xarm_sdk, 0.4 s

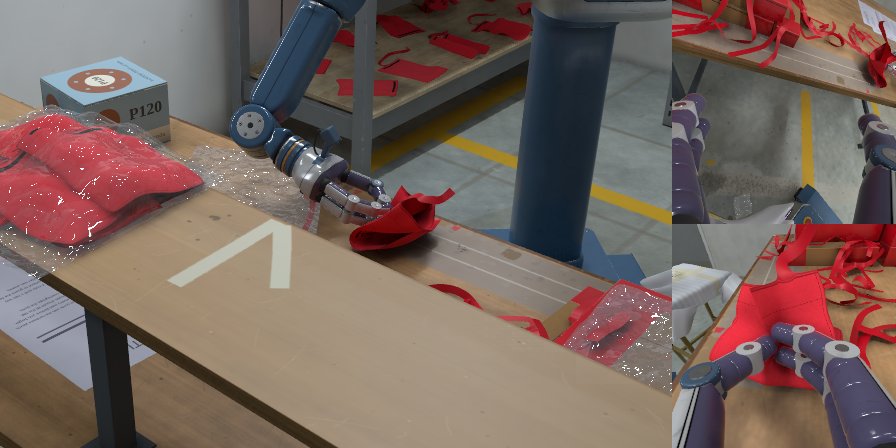R 595 -474 804, 57 76 -31, 80 -60 1, 0, tips 0 -14 144, 12 -2 145, -12 -1 144. L 642 36 911, 43 -70 -57, -66 -68 33, 126, tips 0 75 145, 12 -74 147, -12 -74 147. Camera 2009 -676 1598, -87 8 -49, 9 100 2
right.set_servo_cartesian([594.7, -473.7, 803.7, 178.3, -71.9, 54.6])
right.set_gripper_position(0)
right.move_thumb(0.0, -14.1, 143.9)
right.move_index(11.5, -2.4, 144.9)
right.move_middle(-11.5, -1.4, 144.5)
left.set_servo_cartesian([641.7, 36.5, 911.1, 150.2, -48.7, -21.1])
left.set_gripper_position(850)
left.move_thumb(0.0, 75.1, 145.4)
left.move_index(11.5, -74.1, 146.5)
left.move_middle(-11.5, -74.1, 146.5)

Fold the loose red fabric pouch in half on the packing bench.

right.set_servo_cartesian([582.6, -483.8, 798.1, 180.3, -69.8, 52.6])
right.move_thumb(0.0, -7.6, 141.4)
right.move_index(11.5, -7.8, 142.2)
right.move_middle(-11.5, -5.2, 142.6)
left.set_servo_cartesian([641.8, 36.4, 911.1, 150.2, -48.7, -21.1])
